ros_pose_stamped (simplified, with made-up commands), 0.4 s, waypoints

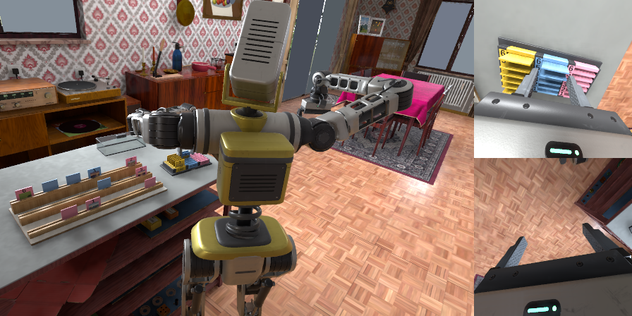R 350 -356 270, 0 0 -100, 0 100 0, 110. L 548 141 54, 0 0 -100, 52 -86 0, 57. Base. Camera -728 207 684, 87 -21 -44, -19 -98 10
right_pose: {position: {x: 0.3498, y: -0.3560, z: 0.2702}, orientation: {x: -0.001, y: -1.000, z: 0.000, w: 0.000}}
right_gripper: {position: 0.1100}
left_pose: {position: {x: 0.5482, y: 0.1412, z: 0.0538}, orientation: {x: -0.963, y: -0.268, z: -0.002, w: 0.002}}
left_gripper: {position: 0.0573}
base: {forward: 0.0000, left: 0.0000, turn_left: 0.000}

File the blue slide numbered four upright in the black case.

right_pose: {position: {x: 0.3498, y: -0.3560, z: 0.2703}, orientation: {x: -0.001, y: -1.000, z: 0.000, w: 0.000}}
left_pose: {position: {x: 0.5376, y: 0.1598, z: 0.1016}, orientation: {x: -0.963, y: -0.268, z: -0.002, w: 0.002}}
left_gripper: {position: 0.0533}
